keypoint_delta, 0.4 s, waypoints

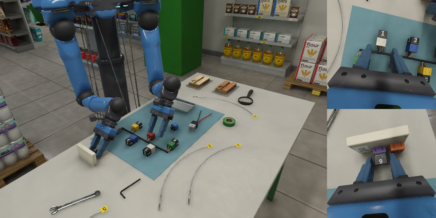R -330 676 767, -44 71 -55, -78 0 63, 42. L -62 611 805, -36 82 -45, -78 0 63, 48. Base. Camera 693, -2 52 85, 100 4 0

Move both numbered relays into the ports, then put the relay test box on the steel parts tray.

R508485509 L500499500 B500500500
